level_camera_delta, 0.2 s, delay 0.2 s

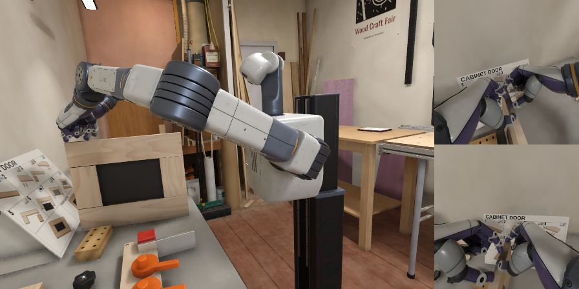R -454 69 693, 10 79 -61, -99 0 -16, 27, tips 15 18 124, 15 76 126, 6 43 75, -10 40 66, -21 39 59. L -421 60 684, -9 79 61, 99 -1 16, 21, tips 16 -22 124, 16 -72 125, 6 -44 73, -10 -41 65, -21 -39 59. Base. Camera 386, -1 18 98, 100 8 0

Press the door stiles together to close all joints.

R497517499501500500501t497500500i499501500m500500500r500500500l500500500 L492524504500499501504t499503501i499497501m500500501r500500501l500500501 B500500500
